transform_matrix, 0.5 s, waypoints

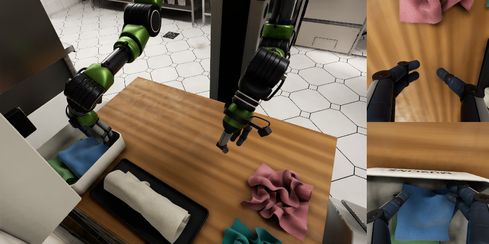R 707 -198 41, -6 -1 -100, -13 99 0, 65, tips 0 -42 146, 12 40 147, -12 40 147. L 576 235 93, 2 -7 -100, 95 -31 4, 30, tips 0 24 145, 12 -23 147, -12 -23 147. Base. Camera 961 337 600, -57 -39 -72, -49 87 -7
right matrix: -0.989 -0.133 -0.065 0.707 -0.133 0.991 -0.008 -0.198 0.065 0.001 -0.998 0.041; gripper: 0.065; thumb: 0.000 -0.042 0.146; index: 0.012 0.040 0.147; middle: -0.012 0.040 0.147
left matrix: 0.307 0.952 0.018 0.576 0.950 -0.305 -0.067 0.235 -0.059 0.038 -0.998 0.093; gripper: 0.030; thumb: 0.000 0.024 0.145; index: 0.012 -0.023 0.147; middle: -0.012 -0.023 0.147
base: 0.000 0.000 0.000

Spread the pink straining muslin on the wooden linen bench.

right matrix: -0.989 -0.133 -0.065 0.707 -0.133 0.991 -0.008 -0.198 0.066 0.001 -0.998 0.087; gripper: 0.043; thumb: 0.000 -0.027 0.144; index: 0.012 0.029 0.146; middle: -0.012 0.028 0.146
left matrix: 0.307 0.952 0.018 0.576 0.950 -0.305 -0.068 0.235 -0.059 0.038 -0.998 0.093; index: 0.012 -0.022 0.146; middle: -0.012 -0.022 0.147
